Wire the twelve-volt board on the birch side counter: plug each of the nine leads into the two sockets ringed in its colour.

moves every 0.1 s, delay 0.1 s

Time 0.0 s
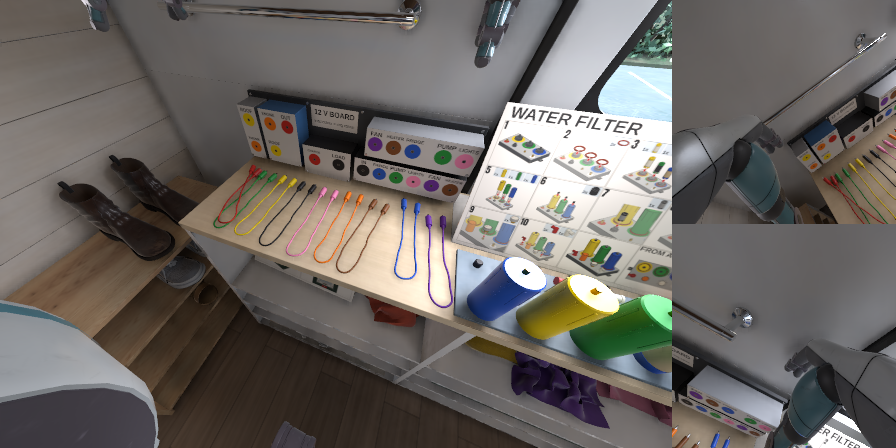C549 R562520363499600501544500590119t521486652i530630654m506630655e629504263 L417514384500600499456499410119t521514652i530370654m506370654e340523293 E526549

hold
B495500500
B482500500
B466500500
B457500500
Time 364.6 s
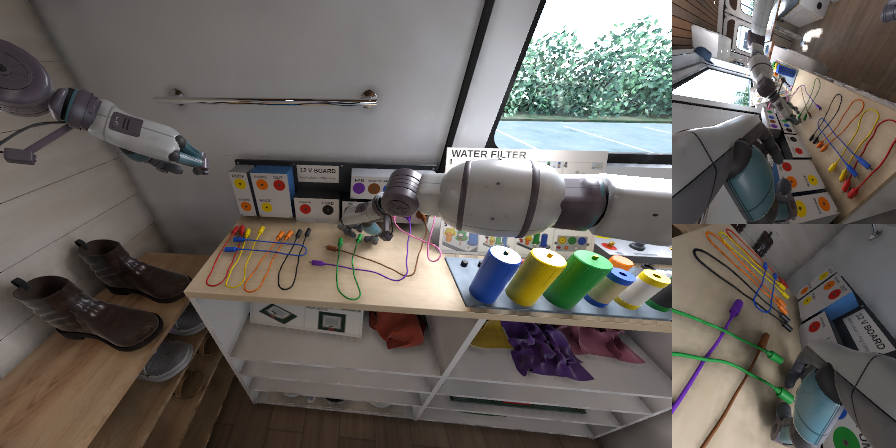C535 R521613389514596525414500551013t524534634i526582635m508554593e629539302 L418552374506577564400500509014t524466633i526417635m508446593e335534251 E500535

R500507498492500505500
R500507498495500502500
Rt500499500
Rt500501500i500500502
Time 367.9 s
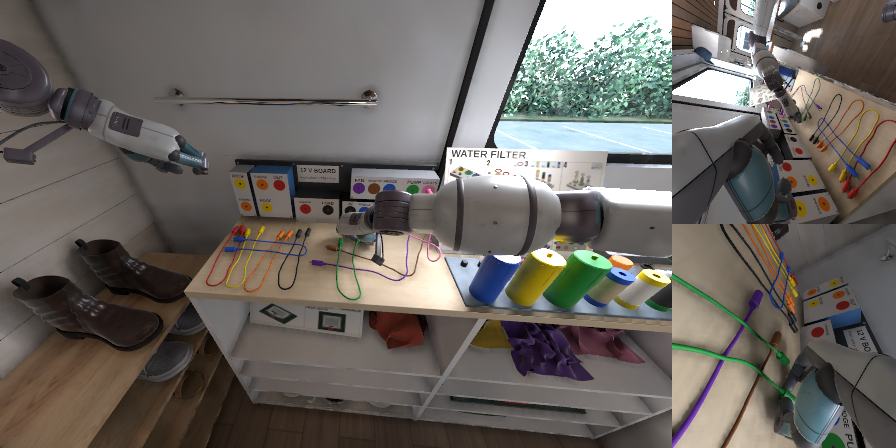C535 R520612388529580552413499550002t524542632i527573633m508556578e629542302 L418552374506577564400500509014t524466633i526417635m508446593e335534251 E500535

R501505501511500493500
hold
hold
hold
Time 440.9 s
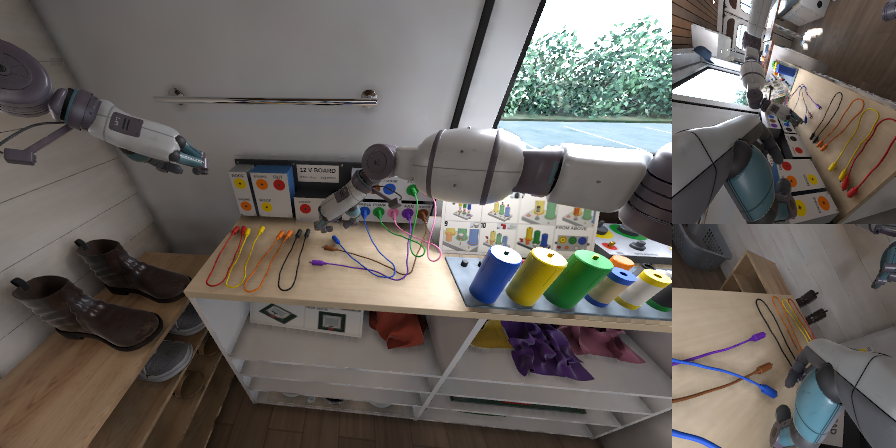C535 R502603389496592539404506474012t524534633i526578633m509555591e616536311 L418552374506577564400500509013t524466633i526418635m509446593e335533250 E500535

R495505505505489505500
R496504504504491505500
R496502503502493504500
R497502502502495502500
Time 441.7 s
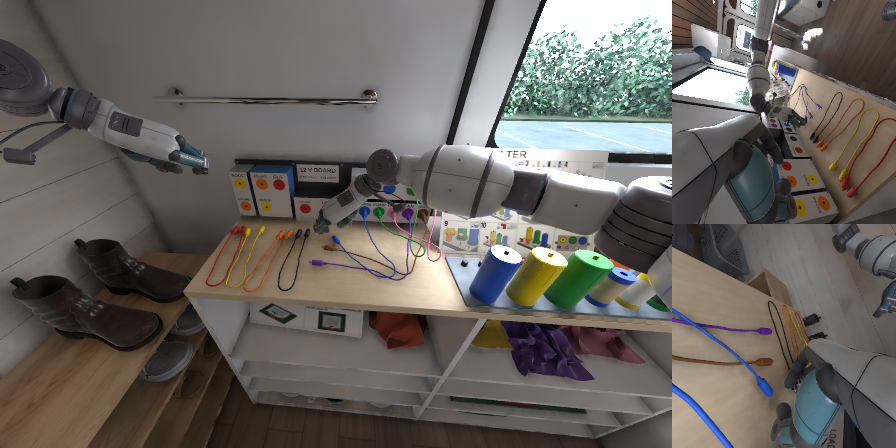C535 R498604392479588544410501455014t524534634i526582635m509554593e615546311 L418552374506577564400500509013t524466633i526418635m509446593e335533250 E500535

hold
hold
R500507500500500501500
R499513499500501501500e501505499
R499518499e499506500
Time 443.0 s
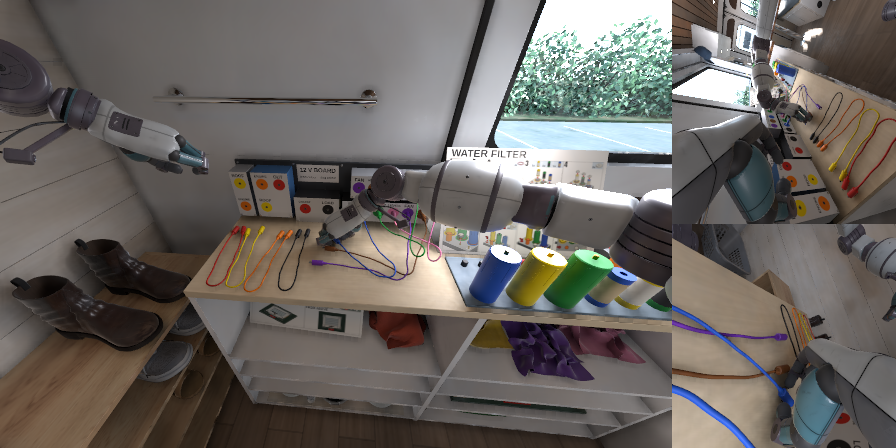C535 R501612385479587544410500456014t524534634i526582635m509554593e622549307 L418552374506576564400500509013t524466633i526418635m509446593e335533250 E500535

R500501500
R497501506
R496501508i499501501
hold
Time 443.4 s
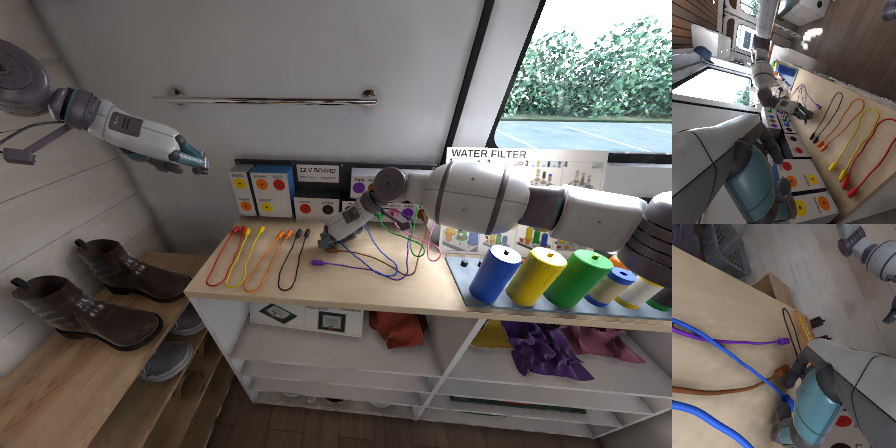C535 R501612385479587544410500456014t524534634i526582635m509554593e621549307 L418552374506577564400500509013t524466633i526418635m509446593e335533250 E500535

hold
R500501501
hold
R500501501
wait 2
R500501501498500499500
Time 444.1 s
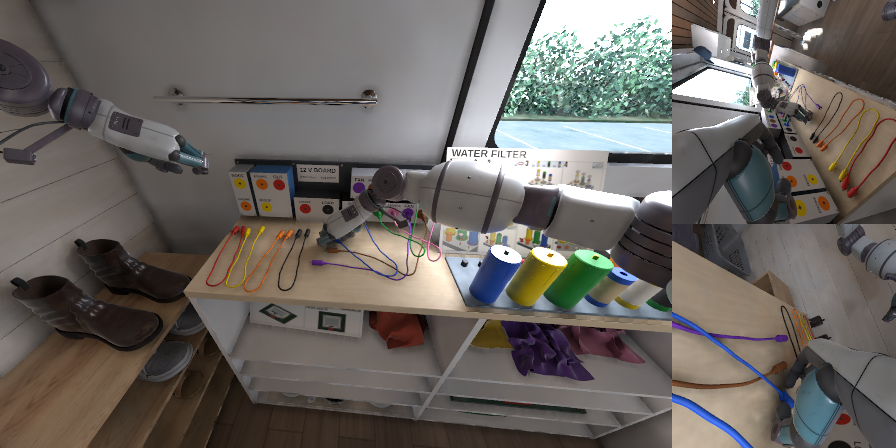C535 R501612386479587544410500456014t524534634i526582635m509554593e621549307 L418552374506577564400500509013t524466633i526418635m509446593e335533250 E500535

R500502501495500498500
R500503502492500496500e488494508
R500504502489500494500
R501505502487499493500
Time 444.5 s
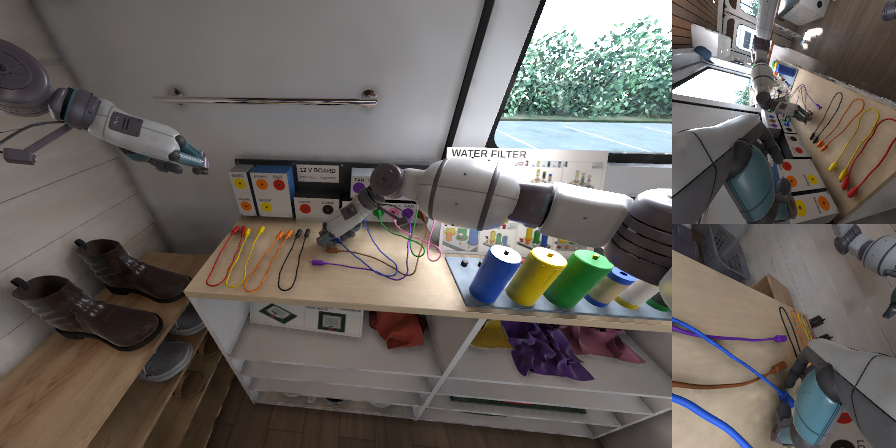C535 R501612386481591537410499456014t524534634i526583635m509554593e616548310 L418552374506576564400500509013t524466633i526418635m509446593e335533250 E500535

R501506503486499493500
R501507502489499494500
R501507502492500495500e482495510
R502507501494500496500i500499502e488496506
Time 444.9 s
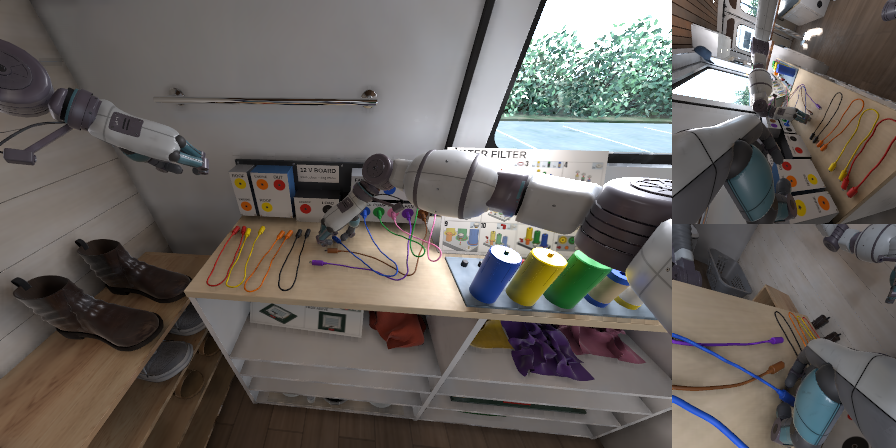C535 R501613386488597520411499455014t524534633i526583635m509554593e608546315 L418552374506577564400500509013t524466633i526418635m509446593e335533250 E500535

R502507501496500497500
hold
Rt500502500i500499501
Rt500505500i500496501
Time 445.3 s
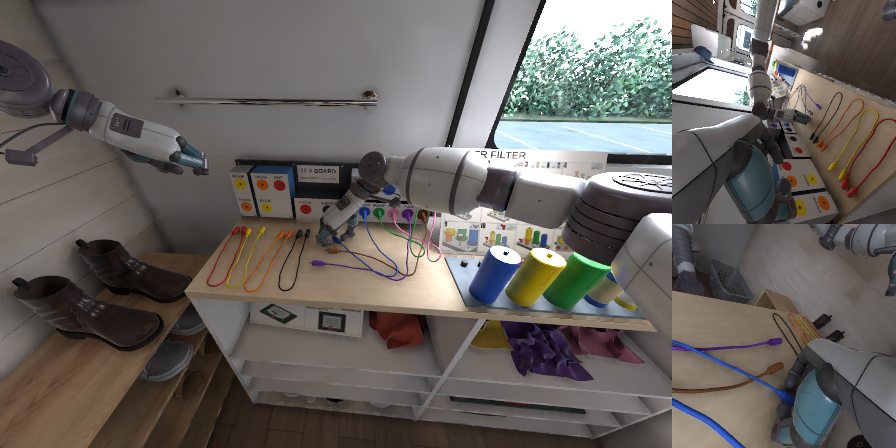C535 R501613386491598515411498455014t524534634i526582635m509554593e606546316 L418552374506576564400500509013t524466633i526418635m509446593e335533250 E500535

hold
hold
Ri500496501
hold
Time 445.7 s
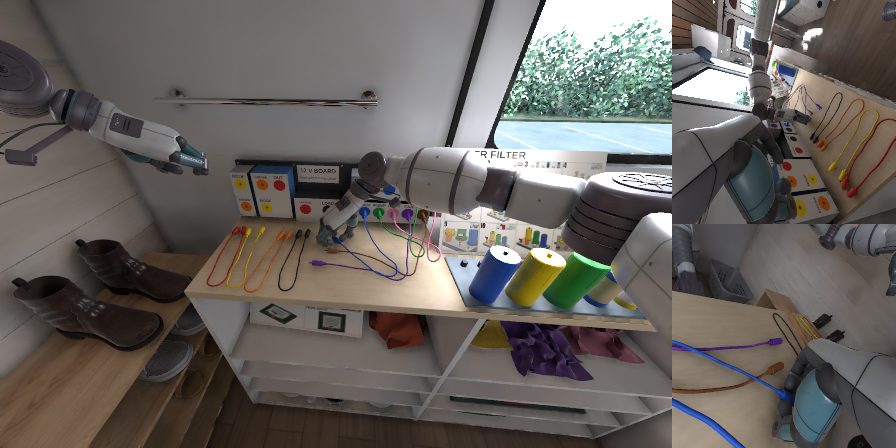C535 R501613386491598515411499455008t524539633i526579634m509554593e606546316 L418552374506576564400500509013t524466633i526418635m509446593e335533250 E500535

Rt500501500i500496501
Rt500502500i500496501
Rt500503500
Rt500503500i500497501
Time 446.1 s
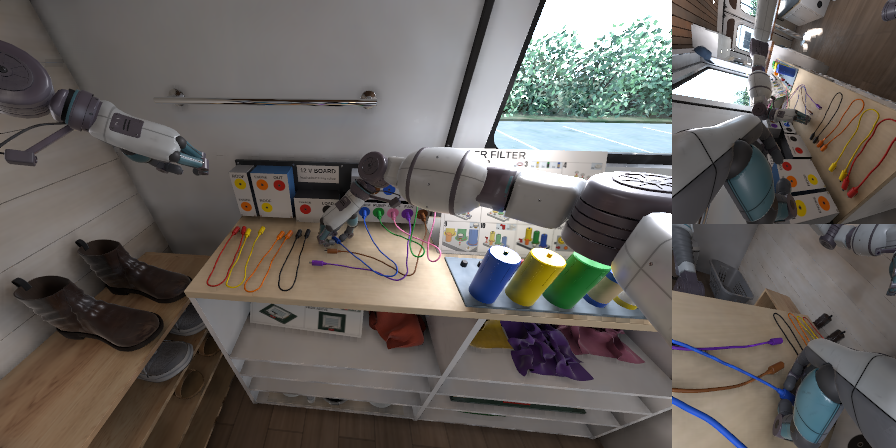C535 R501614386491598515411499455005t524540633i527576634m509554593e606546316 L418552374506576564400500509013t524466633i526418635m509446593e335533250 E500535

Rt500503500i500497501
Rt501499500i500501501
Rt501501499i500499500m500500497
Rt501503498i500497499m500499496
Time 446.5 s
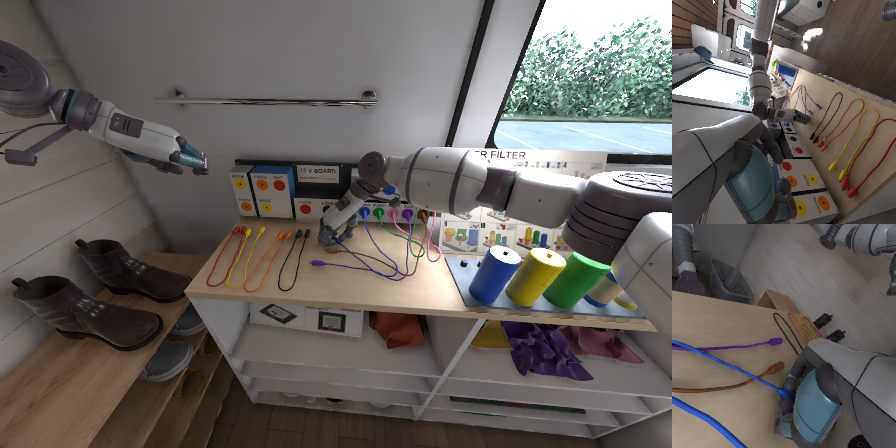C535 R501614386491598515411499455003t524541633i527574634m509555593e606546316 L418552374506576564400500509013t524466633i526418635m509446593e335533250 E500535

hold
Rt500504499m500500496
Rm500500496
Ri500497500m500500496
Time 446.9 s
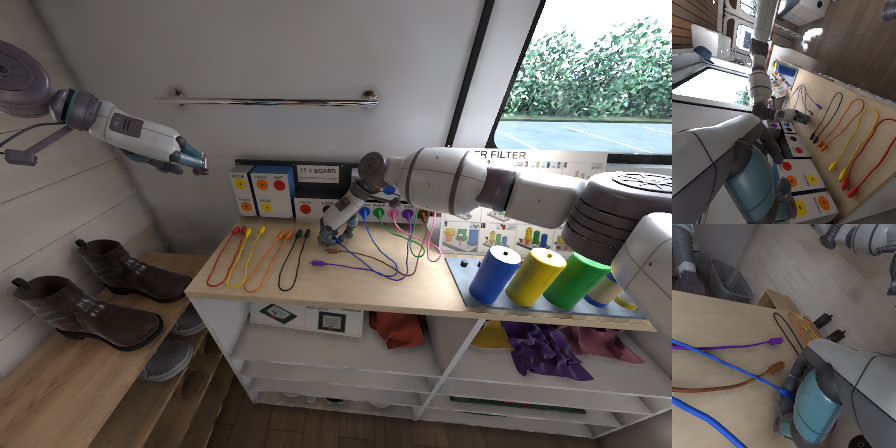C535 R501614386491598515411499455001t524543632i527574633m509554588e606546316 L418552374506576564400500509013t524466633i526418635m509446593e335533250 E500535

Rm500500496
Rt501503499m500500496
R502503501m500500496
R502501501500501499500m500500496
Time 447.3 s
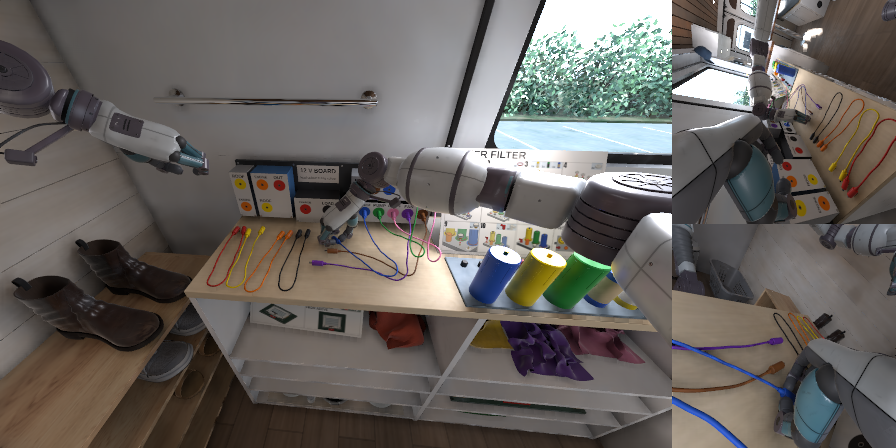C535 R501614386491598515411499455001t524543632i527574633m509554583e606546316 L418552374506576564400500509013t524466633i526418635m509446593e335533250 E500535

R501500501500507499500
R501501501501514500500i500496500m500501498
R501501500501518500500
R501501500501519500500e514488493
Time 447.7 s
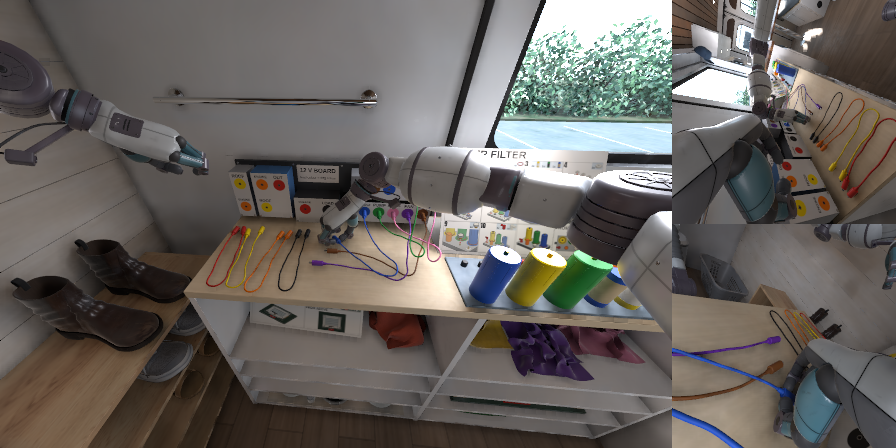C535 R502614386493598516407500464001t524543632i527573634m509554579e608545315 L418552374506577564400500509013t524466633i526418635m509446593e335533250 E500535

R501501500500519500500
R501501501500518500500t501505499i501496499m500501500
R501502501500518501500e509485495
R501501501501518501500
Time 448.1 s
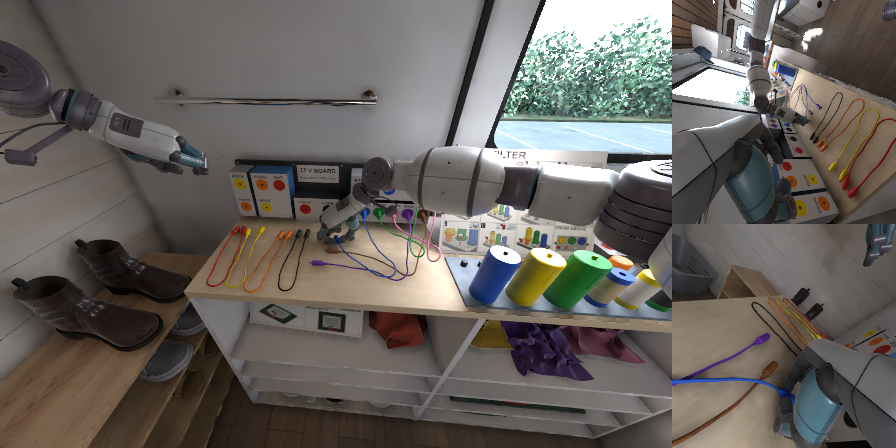C535 R502613386499599517400500492002t524542633i527572634m509556579e614538312 L418552374506576564400500509013t524466633i526418635m509446593e335533250 E500535

R501501500501519500500
R501502500501519500500
R501504500500519500500
R501506500501517499500e495475500
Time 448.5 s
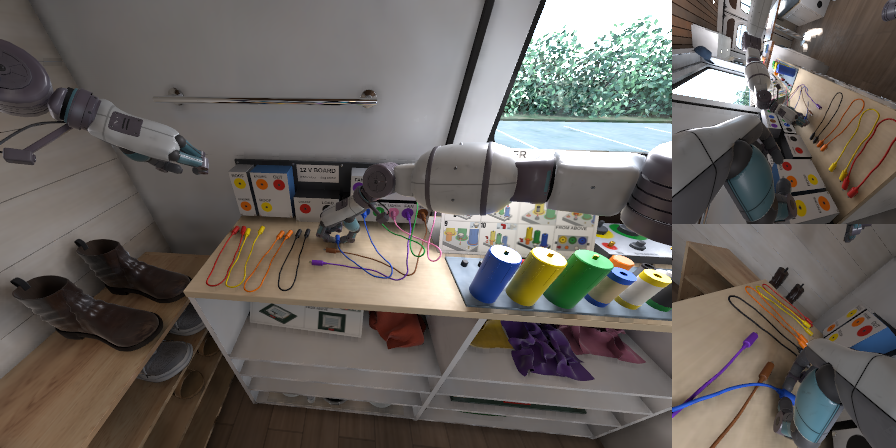C535 R503613386503598517402499519002t524542633i528572634m509556579e615530311 L418552374506576564400500509013t524466633i526418635m509446593e335533250 E500535

R500506500507511497500
R500505500514504495500
R500505500517501494500
R501505500518500494500
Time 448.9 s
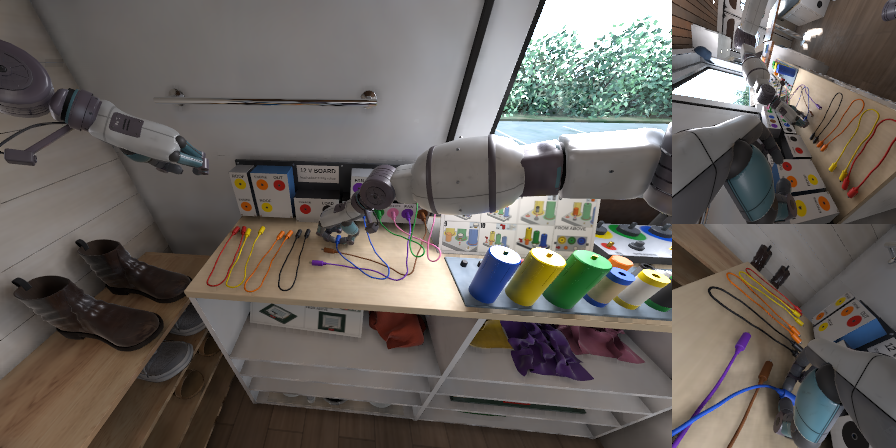C535 R503613386509596528405499531002t524542633i528572634m509556579e614520310 L418552374506576564400500509013t524466633i526418635m509446593e335533250 E500535

R501506500518500493500
R501506501518499493500e505517500
R500506501518500493500e504522501
R500506501518500494500
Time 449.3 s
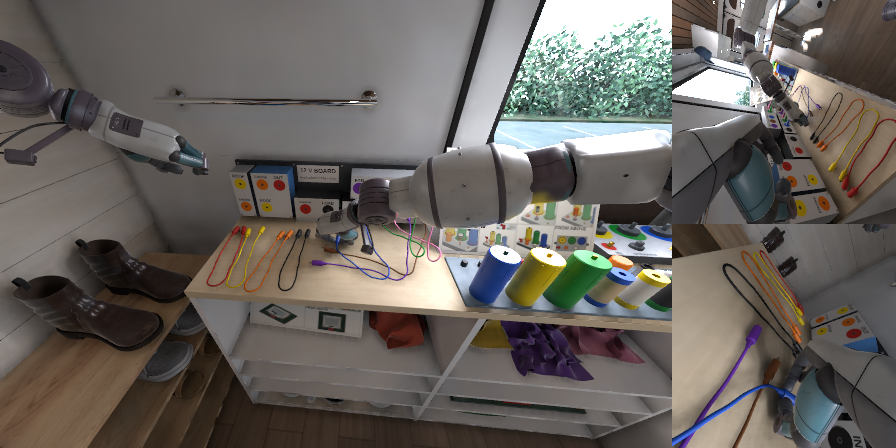C535 R503612387516585550405500531002t524542633i528572633m509556579e616524310 L418552374506576564400500509013t524466633i526418635m509446593e335533250 E500535

R501505501518500494500
R501505501517500494500
R501505502511500495500
hold
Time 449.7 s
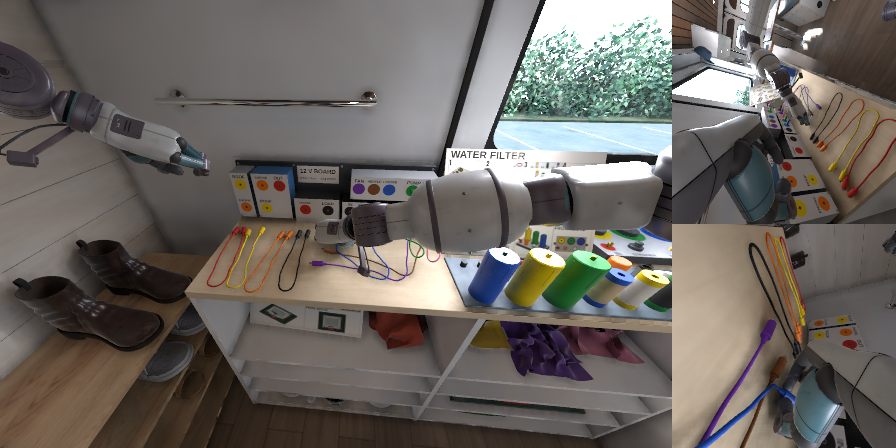C535 R503612387522570568405499531002t524542633i528572633m509556579e618534310 L418553374506576564400500509013t524466633i526418635m509446593e335533250 E500535

hold
hold
R501499503t502510496i501493498m500500501
R501491503t502516492i502487494
